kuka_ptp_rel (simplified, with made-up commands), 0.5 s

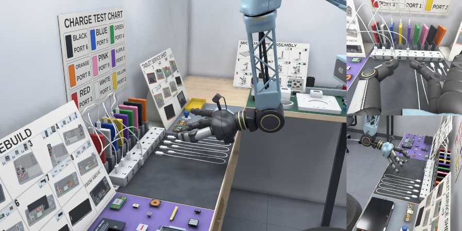R joints -22 61 -6 135 28 -82 103, 677 49 129, 92 -20 -33, -21 -98 0, 27, tips 0 -26 176, 30 123 159, 0 24 178, -30 124 157. Torso joints 593. Base. Camera 640 1054 574, 7 -93 -36, -100 -8 1

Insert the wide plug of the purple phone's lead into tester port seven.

PTP_REL {A1 2.88, A2 -5.78, A3 0.90, A4 -0.12, A5 -3.90, A6 17.26, A7 -3.95}
GRIP(26.8)
